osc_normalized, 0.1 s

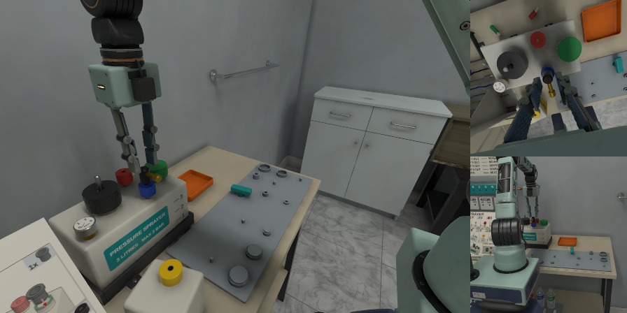R 592 57 1000, 0 -1 -100, -1 -100 1, 31. Base. Camera 224 315 1232, 44 -76 -47, -86 -51 3

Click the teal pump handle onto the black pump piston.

[-0.047, -0.120, -0.010, 0.010, 0.008, 0.029, 0.55, 0.000, 0.000, 0.000]
